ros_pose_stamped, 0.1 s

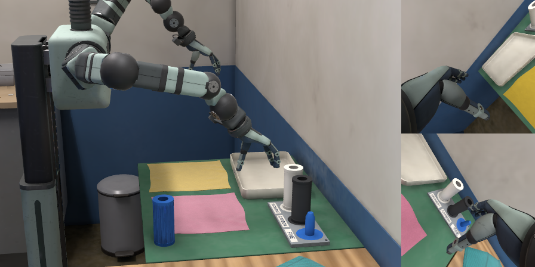R 521 -396 193, 1 0 -100, 98 22 1, 81, tips 12 -11 103, 18 89 104, 3 90 106, -10 90 102. L 442 153 330, 0 0 -100, -100 0 0, 81, tips 13 10 103, 18 -89 104, 3 -89 105, -11 -90 102. Base. Camera 208 -1929 780, 10 95 -30, 99 -11 -1
right_pose: {position: {x: 0.5207, y: -0.3959, z: 0.1928}, orientation: {x: 0.625, y: 0.781, z: 0.001, w: 0.005}}
right_gripper: {position: 0.0806}
right_thumb: {thumb_x: 0.0121, thumb_y: -0.0107, thumb_z: 0.1031}
right_index: {index_x: 0.0179, index_y: 0.0889, index_z: 0.1043}
right_middle: {middle_x: 0.0031, middle_y: 0.0898, middle_z: 0.1056}
right_ring: {ring_x: -0.0104, ring_y: 0.0897, ring_z: 0.1018}
left_pose: {position: {x: 0.4423, y: 0.1529, z: 0.3301}, orientation: {x: 0.707, y: -0.707, z: -0.001, w: 0.000}}
left_gripper: {position: 0.0806}
left_thumb: {thumb_x: 0.0126, thumb_y: 0.0103, thumb_z: 0.1033}
left_index: {index_x: 0.0177, index_y: -0.0890, index_z: 0.1043}
left_middle: {middle_x: 0.0034, middle_y: -0.0895, middle_z: 0.1053}
left_ring: {ring_x: -0.0106, ring_y: -0.0901, ring_z: 0.1021}
base: {forward: 0.0000, left: 0.0000, turn_left: 0.000}

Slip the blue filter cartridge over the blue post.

right_pose: {position: {x: 0.4681, y: -0.4037, z: 0.1919}, orientation: {x: 0.614, y: 0.790, z: -0.001, w: 0.002}}
right_thumb: {thumb_x: 0.0121, thumb_y: -0.0109, thumb_z: 0.1039}
right_index: {index_x: 0.0179, index_y: 0.0890, index_z: 0.1046}
right_middle: {middle_x: 0.0031, middle_y: 0.0900, middle_z: 0.1056}
right_ring: {ring_x: -0.0103, ring_y: 0.0899, ring_z: 0.1017}
left_pose: {position: {x: 0.4423, y: 0.1531, z: 0.3301}, orientation: {x: 0.707, y: -0.707, z: 0.000, w: 0.000}}
base: {forward: -0.0001, left: 0.0000, turn_left: 0.000}
